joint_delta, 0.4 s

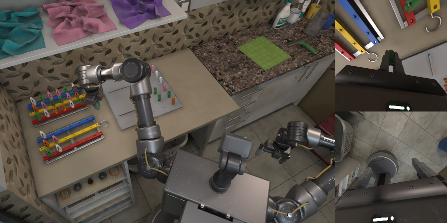R joints 113 40 -95 138 -84 19 -172, 387 -244 882, 0 0 -100, 0 -100 0, 110. L joints 130 23 97 95 61 34 -119, 321 679 925, 0 0 -100, 99 11 0, 11. Torso joints 573. Base. Camera -297 114 1977, 56 16 -81, 34 -94 6

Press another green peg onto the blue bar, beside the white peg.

R500500500501500499501500 L558590436471471524577489 B500500500
